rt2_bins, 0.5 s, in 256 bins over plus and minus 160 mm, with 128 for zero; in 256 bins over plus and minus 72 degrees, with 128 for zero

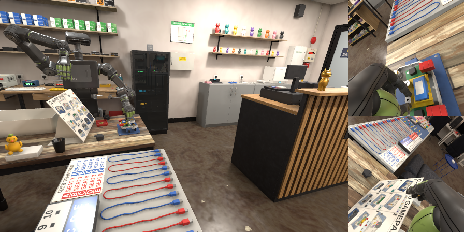R 425 -45 1106, 0 0 -100, 100 0 0, 96, tips 15 -12 123, 21 106 124, 4 106 125, -13 107 122, -28 104 102. L 563 307 804, -1 0 -100, -97 -26 0, 0, tips 9 -37 123, 18 -58 124, 6 -45 63, -10 -43 56, -22 -42 51. Base. Camera 1747 138 1244, -86 40 -32, 41 91 4

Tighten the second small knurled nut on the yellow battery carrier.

0 128 128 128 128 128 128 0 128 128 128 128 128 128 128 128 128 128 128 128 128 128 128 128 129 128 127 128 123 251 126 136 129 128 121 130 128 128 128 128 129 128 128 128 128 128 128 128
